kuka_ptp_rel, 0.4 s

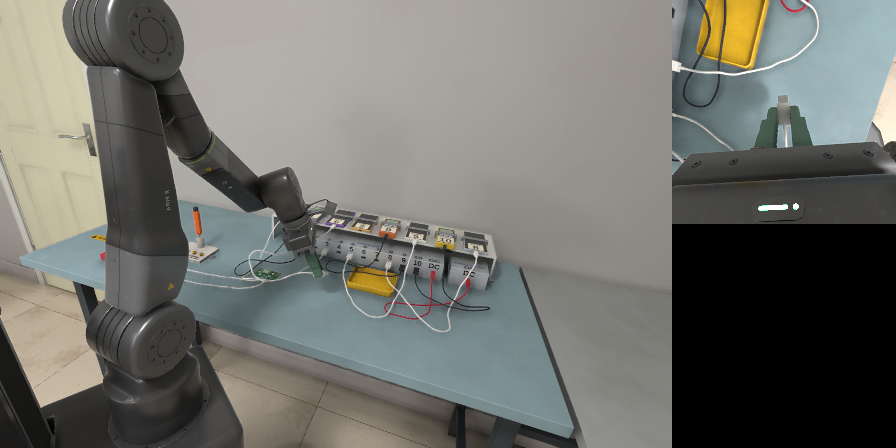R joints -27 15 117 -31 41 86, 437 46 87, 31 -22 -92, -59 -81 0, 15. Torso joints 339. Base. Camera 44 -508 505, 57 72 -40, 80 -60 5

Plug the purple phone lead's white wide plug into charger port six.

PTP_REL {A1 5.87, A2 -1.08, A3 -12.91, A4 14.79, A5 2.48, A6 -44.57}
GRIP(0.0)
